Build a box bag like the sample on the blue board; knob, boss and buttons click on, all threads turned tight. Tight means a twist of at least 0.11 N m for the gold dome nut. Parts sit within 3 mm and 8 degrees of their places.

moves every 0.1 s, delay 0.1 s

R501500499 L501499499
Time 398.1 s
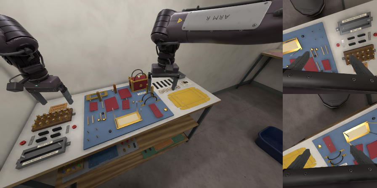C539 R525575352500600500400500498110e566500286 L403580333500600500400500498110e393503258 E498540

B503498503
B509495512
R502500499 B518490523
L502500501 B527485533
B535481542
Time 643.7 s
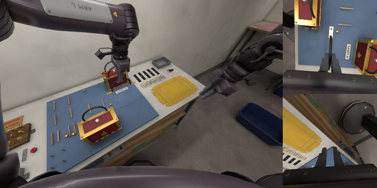C550 R573594327466594503491500400017e624530255 L470586349485599492448499586007e438500292 E500550

L486472465e484478473
L483481457e473485475
L481490451e465490475
L479496446e461495474
L479500444e460500474
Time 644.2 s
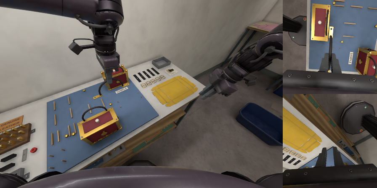C549 R573594327466594503491500400017e624530255 L462573328485599492448499586007e424488275 E500550

L480509447e462506478
L482518452e465511484
L485529459e469516495
L488537467499500500500e474521506
L492534479
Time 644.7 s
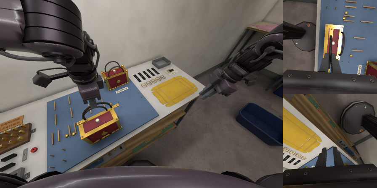C549 R573594327466594503491500400017e624530256 L452583300485599492448499586007e400495266 E500550

L496526490
L498516495
L499509497
hold
L499501499
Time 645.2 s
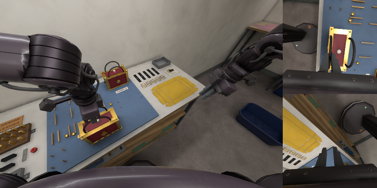C549 R573594327466594503491500400017e624530255 L450593295485598491448500586007e397499269 E500550

hold
hold
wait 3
L499501499
L499502499
L499504499501500500500
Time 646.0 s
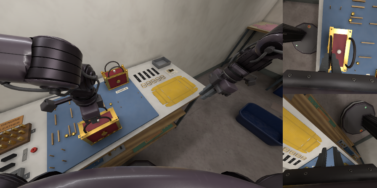C549 R573594327466594503491500400017e624530256 L450594296485598491448500586007e397499269 E500550

L499505499
L500505499
L500505499
L499504499
L499504499
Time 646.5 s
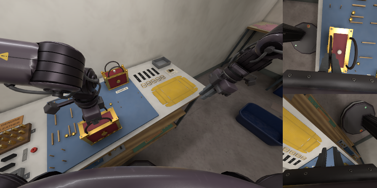C549 R573594327466594503491500400017e624530255 L450597296485599492448499586007e398500271 E500550

L499505499
L499505498
L499505498
L499500499
hold
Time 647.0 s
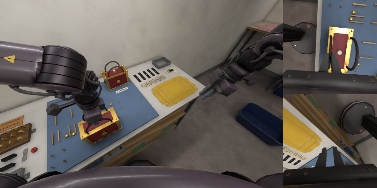C549 R573594327466594503491500400017e624530256 L450598296485599492448499586007e398500272 E500550

hold
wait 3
L499500498
L499501498
L499503499
L499505499
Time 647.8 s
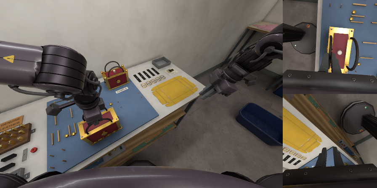C549 R573594327466594503491500400017e624530256 L450598296485599492448499586007e398501272 E500550

L499506499
L499500499
hold
hold
hold
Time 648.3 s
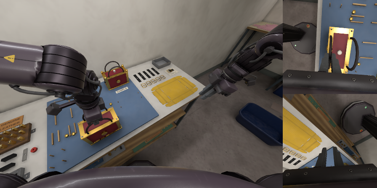C549 R573594327466594503491500400017e624530256 L450598296485599492448499586007e398501272 E500550

hold
hold
L498500498
L498501497
hold
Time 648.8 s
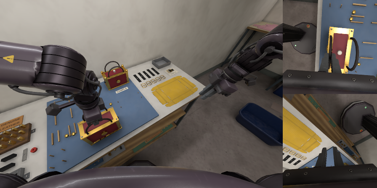C549 R573594327466594503491500400017e624530255 L450598296485599492448499586007e397501272 E500550

L500501498
hold
L501501499
L501501500
L500501501
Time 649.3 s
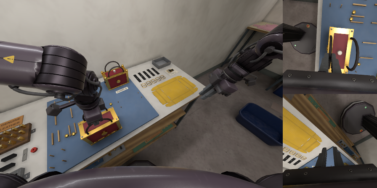C549 R573594327466594503491500400017e624530256 L451598296485599492448499585007e398501272 E500550

L498501501
hold
L497501499
hold
L498501498
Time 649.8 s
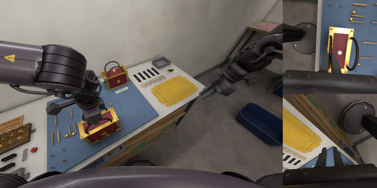C549 R573594327466594503491500400017e624530256 L450598296485599492448499586007e397501272 E500550

L499501498
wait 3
L500502498
L500504498
L499506499
L499500499
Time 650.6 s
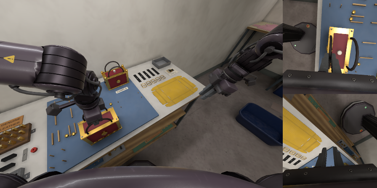C549 R573594327466594503491500400017e624530256 L450598296485599492448498586007e398501272 E500550

hold
hold
hold
hold
hold
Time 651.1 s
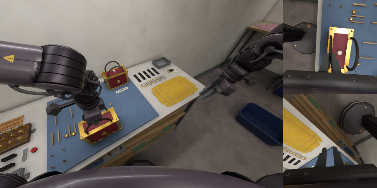C549 R573594327466594503491500400017e624530255 L450598296485599492448499586007e397501272 E500550

hold
L499501499
L499502499
L499504498
L499506499
L499500499
hold
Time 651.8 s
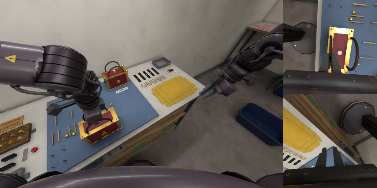C549 R573594327466594503491500400017e624530256 L450598296485599492448499586007e397501272 E500550

hold
hold
hold
hold
hold
L499498499
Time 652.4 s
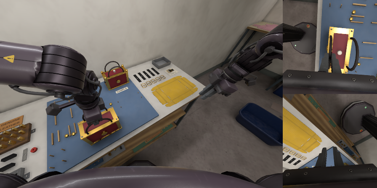C549 R573594327466594503491500400017e624530256 L450598296485599492448499586007e397501272 E500550

L499495499
L499491498
L499489498
L499491499
L500494499
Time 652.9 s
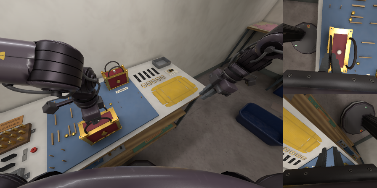C549 R573594327466594503491500400017e624530255 L450595296485599492448499586007e397500270 E500550

L500497499
hold
hold
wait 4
L499501499
L499502499
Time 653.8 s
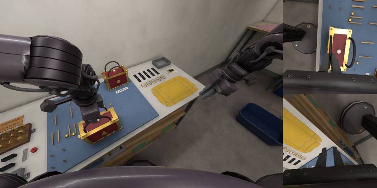C549 R573594327466594503491500400017e624530255 L450594296485599492448499586007e397500270 E500550

L499503499
L499503499
L499504499
L499505499
L499505499
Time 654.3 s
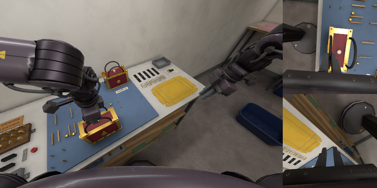C549 R573594327466594503491500400017e624530255 L450596296485599492448499586007e397501271 E500550

L499505499
L499505498
L499505498
L500504499
L499500499
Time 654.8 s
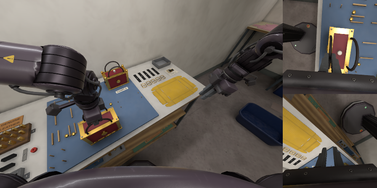C549 R573594327466594503491500400017e624530255 L450598296485599492448499586007e397502272 E500550

hold
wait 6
L500501499
L500503499
L499505499
L499506499
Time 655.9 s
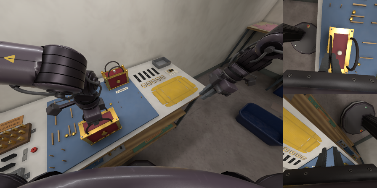C549 R573594327466594503491500400017e624530256 L450598296485599492448499586007e397502273 E500550

L499500499
hold
hold
hold
hold
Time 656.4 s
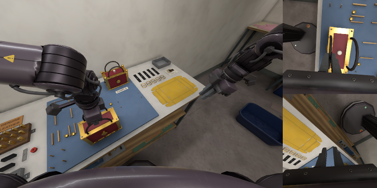C549 R573594327466594503491500400017e624530255 L450598296485599492448499586007e397502272 E500550

hold
L499500498
L499501497
L500501497
L501501498500500500500
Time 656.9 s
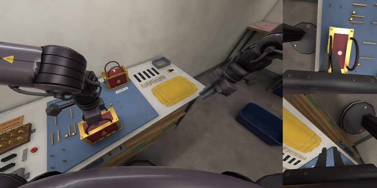C549 R573594327466594503491500400017e624530255 L450598296485599492448499586007e397502272 E500550

L501501499
L500501500
L499501501
hold
L498501500
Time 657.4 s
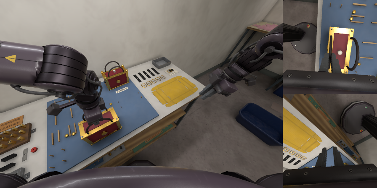C549 R573594327466594503491500400017e624530256 L451598296485599492448499586007e397502273 E500550

L497501500
L497501499
L497501498
L499501498
hold
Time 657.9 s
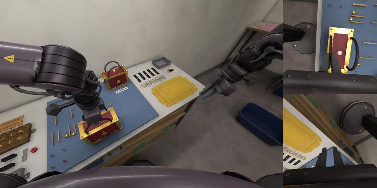C549 R573594327466594503491500400017e624530256 L450598296485599492448499586007e397502273 E500550

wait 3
L500502499
L500504499
L499505499
L499500499
hold
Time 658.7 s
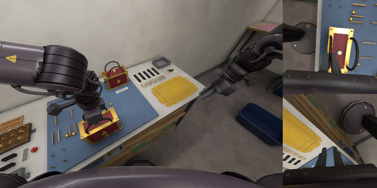C549 R573594327466594503491500400017e624530256 L450598296485599492448498586007e397502273 E500550

hold
hold
hold
hold
hold
L499501498
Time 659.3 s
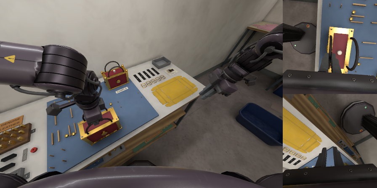C549 R573594327466594503491500400017e624530255 L450598296485599492448499586007e397502273 E500550

L499502498
L499504498
L499506499
L499500499500500500500
hold
hold
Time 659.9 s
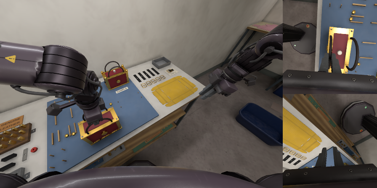C549 R573594327466594503491500400017e624530256 L450598296484598493448498586007e397502273 E500550

hold
hold
hold
L499499498
L499498498
hold
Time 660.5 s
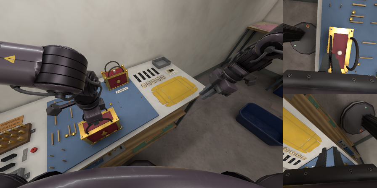C549 R573594327466594503491500400017e624530255 L450598296484598493448498586007e397502273 E500550

L499500499
hold
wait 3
L500501499
L500503499
L499503499
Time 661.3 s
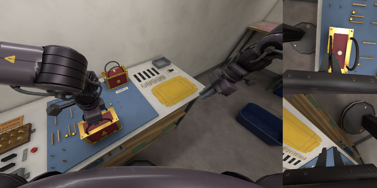C549 R573594327466594503491500400017e624530256 L451598296484598493448498586007e397502273 E500550

hold
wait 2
L499502499
L500502498
L499502498
L498502498
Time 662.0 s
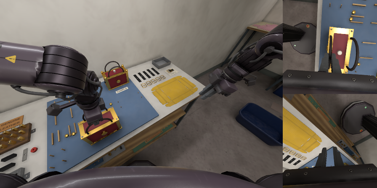C549 R573594327466594503491500400017e624530256 L451598296484598493448498585007e397502273 E500550

hold
L498502499
hold
L498502500
L499503500
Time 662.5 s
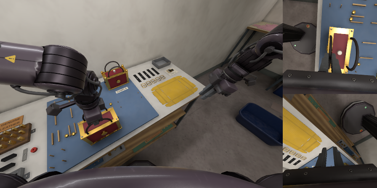C549 R573594327466594503491500400017e624530256 L450598296484598492448499586007e397502273 E500550

hold
L500502499
L501502499
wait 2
L501502497
L501502496
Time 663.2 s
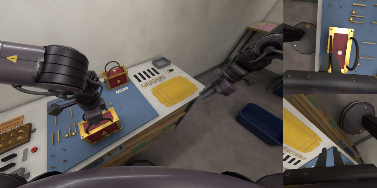C549 R573594327466594503491500400017e624530256 L451598296484598492448498585007e398502274 E500550

L500502497
L498502497
hold
L497502497
L496502498
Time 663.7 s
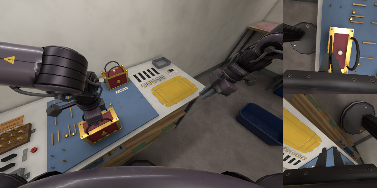C549 R573594327466594503491500400017e624530255 L451598295484598493448498585007e397502273 E500550

L495503498
L495502499
hold
L495503499500500500500
L495503500
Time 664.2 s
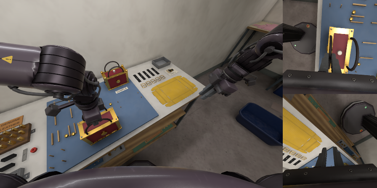C549 R573594327466594503491500400017e624530255 L450598296485599492448499586007e395503272 E500550

L496503499
hold
L497503499
L498502499
L499503499
L500503499
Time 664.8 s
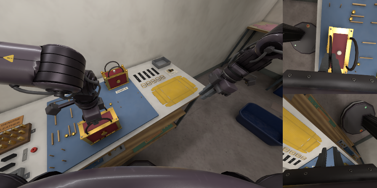C549 R573594327466594503491500400017e624530256 L450598296485599492448499586007e396503273 E500550

L501502499
L502502499
L503502499
L503502499
L503502499
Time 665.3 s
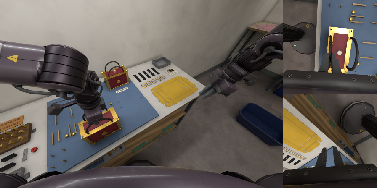C549 R573594327466594503491500400017e624530256 L451598296484598492448498585007e397502274 E500550

L504502499
L504502498
hold
L505502499
L504502498
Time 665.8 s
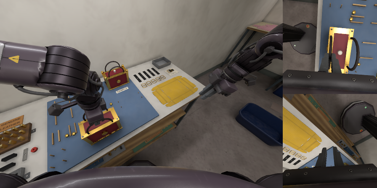C549 R573594327466594503491500400017e625530256 L451598296484598492448498585007e399502275 E500550

L503502498
L502501499
hold
L501502499
L499502499
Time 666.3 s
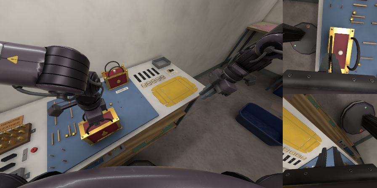C549 R573594327466594503491500400017e624530256 L451598295484598492448498585007e398502274 E500550

L498502498
L498502498
L497502499
L495502499
L494502498
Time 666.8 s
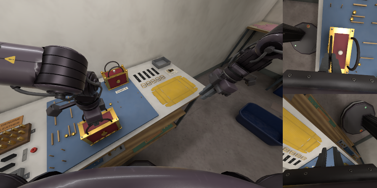C549 R573594327466594503491500400017e624530256 L450598295485598492448499585007e396503273 E500550

L495502498
L495503498
L494503498
L494503498
L493503498
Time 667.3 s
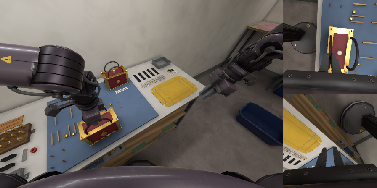C549 R573594327466594503491500400017e623530255 L449598296485599492448499586007e394504273 E500550

L494503498
L494503499
hold
L496503497
L497503497
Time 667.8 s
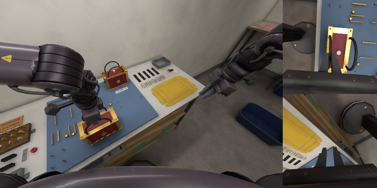C549 R573594327466594503491500400017e623530255 L449598296486599492448499586007e394504272 E500550

L498503497
hold
L500503497
L501502498
L501503498
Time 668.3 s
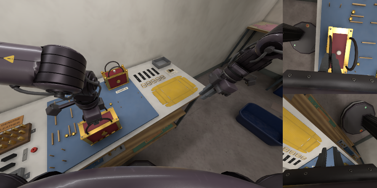C549 R573594327466594503491500400017e624530256 L450598296485599493448498585007e396503273 E500550

L502502499
L503502499
L503502499
L503502500
L502502499
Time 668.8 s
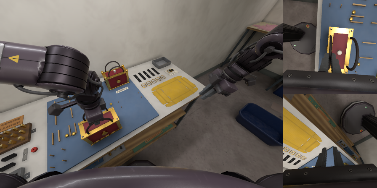C549 R573594327466594503491500400017e624530256 L451598296484598492448498585007e398503275 E500550

L501502499
L500502499
hold
hold
L500502498500499499500
L501502498
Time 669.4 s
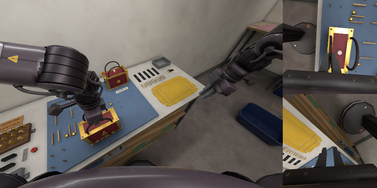C549 R573594327466594503491500400017e624530256 L451598296484598492448498585007e397503274 E500550

L502502498
L503502498
L502502497
L502502497
hold
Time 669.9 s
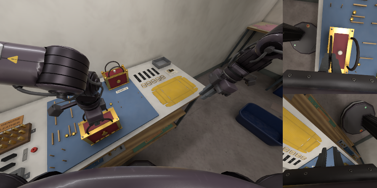C549 R573594327466594503491500400017e624530256 L451598296484598492447498585007e397503274 E500550

L501502498
L499502498
L498502498
hold
L497502499
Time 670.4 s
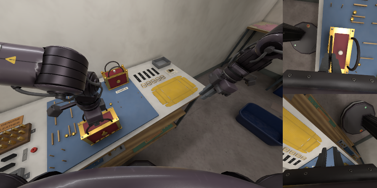C549 R573594327466594503491500400017e624530256 L451598295485598492447499585007e396503274 E500550

L496502499
L495503499
L495502499
L496502500
L498502499
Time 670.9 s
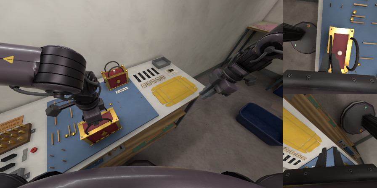C549 R573594327466594503491500400017e624530256 L450598296485599492447499585007e395504273 E500550

L499503498
L499503498500502501500
hold
L499502499
L499502499500498500500
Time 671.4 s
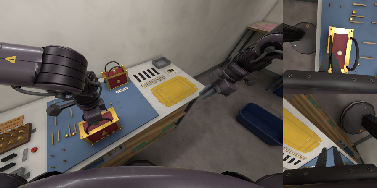C549 R573594327466594503491500400017e624530256 L450598296485599493448498586007e396504274 E500550

hold
L500502498500498500500
L500503498500499500500
L499502499500502500500
L499502499499503499500
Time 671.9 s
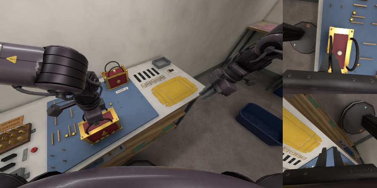C549 R573594327466594503491500400017e624530256 L451598296484598492447498585007e397504274 E500550

hold
L499502498500499500500
L499503498500497500500
L499502498
hold
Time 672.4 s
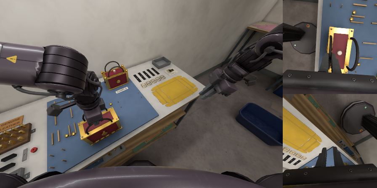C549 R573594327466594503491500400017e624530256 L451598296485598492447499585007e396504274 E500550

L498502498500501500500
L498502499
L498502499500501500500
L498503499500502500500
hold
